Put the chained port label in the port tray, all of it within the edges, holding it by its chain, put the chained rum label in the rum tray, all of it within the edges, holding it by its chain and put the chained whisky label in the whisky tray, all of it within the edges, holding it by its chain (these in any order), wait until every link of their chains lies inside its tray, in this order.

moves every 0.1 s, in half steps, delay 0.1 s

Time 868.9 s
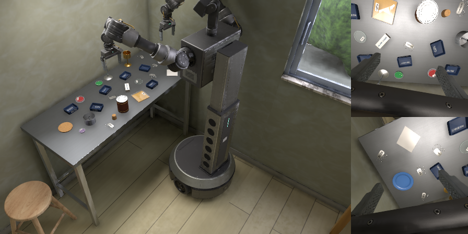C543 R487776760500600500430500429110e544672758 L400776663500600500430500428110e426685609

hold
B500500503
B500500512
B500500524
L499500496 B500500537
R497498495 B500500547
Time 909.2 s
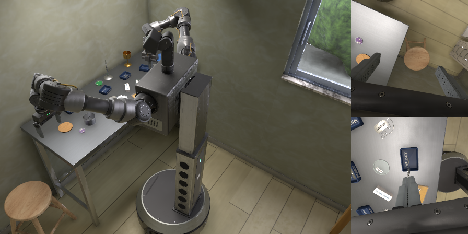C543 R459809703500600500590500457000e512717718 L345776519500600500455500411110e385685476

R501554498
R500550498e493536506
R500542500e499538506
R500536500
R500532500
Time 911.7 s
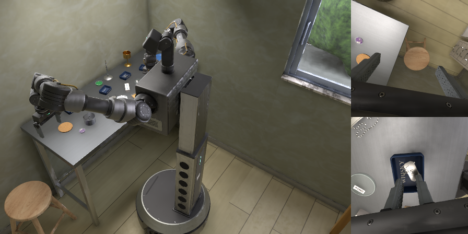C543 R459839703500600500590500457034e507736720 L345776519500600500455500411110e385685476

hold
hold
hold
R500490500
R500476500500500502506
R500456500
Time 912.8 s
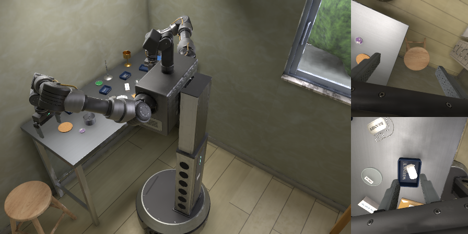C543 R464824711499600500598500480040e519730720 L345776519500600500455500411110e385685476

R555500578500436500500
R557500577500434500500
R557500577502434500500
R557500575502434500500
R555500578502434500500
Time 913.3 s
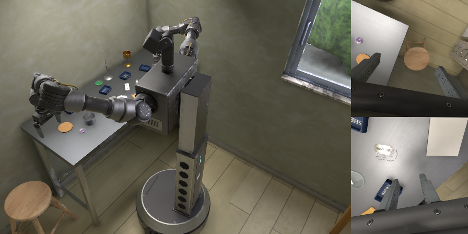C543 R477825729500600500595500532040e531732719 L345776519500600500455500411110e385685476

R555500578502434500500
R555500578502434500500
R555500578502434500500
R555500576500434500500
R555500578500434500500
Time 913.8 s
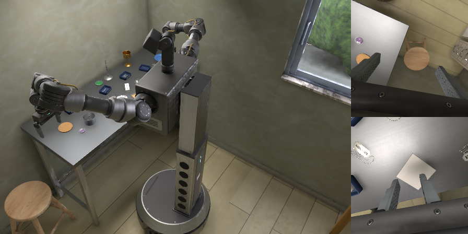C543 R493825752500600499555501583040e538734718 L345776519500600500455500411110e385685476

R555500578502434500500
R555500578502434500500
R555500578502434500500
R555500576502436500500e453512509
R548502567502442500500
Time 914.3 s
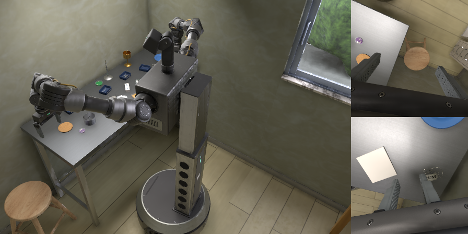C543 R508824772499600500500500600040e531735719 L345776519500600500455500411110e385685476

R540502556500450500500
R526500541502466500500
R516498525502478500500
R509498512
hold
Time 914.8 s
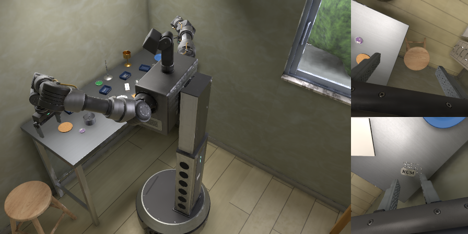C543 R515825782499600500472500596040e519739720 L345776519500600500455500411110e385685476

hold
hold
R498508499
R493516497501500498500
R488530494
R482544494
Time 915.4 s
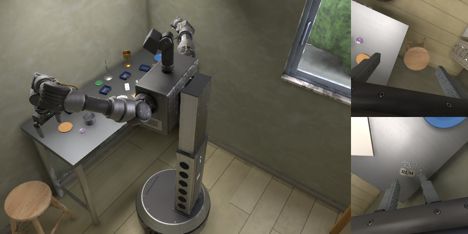C543 R514826781500600500472500596040e518740720 L345776519500600500455500411110e385685476

R482556494
R485560495
R491556496
R495548497
R498534500
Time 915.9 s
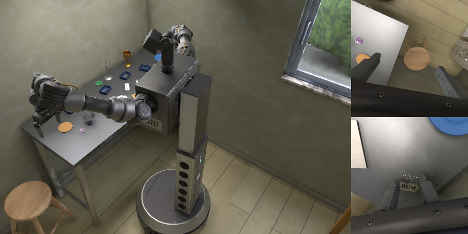C543 R510840780501600500472500596040e515748720 L345776519500600500455500411110e385685476

R500520500
R500514500
R500510500
R500506500
hold
